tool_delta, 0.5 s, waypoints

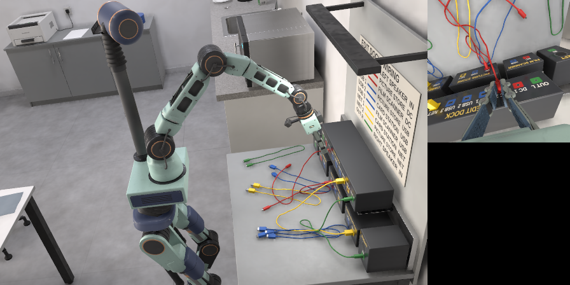R 318 973 1327, 37 93 2, -2 -1 100, 11. Base. Camera 1160, -8 55 83, 99 13 0

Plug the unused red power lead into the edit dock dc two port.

R489500504501498500489 B500500500
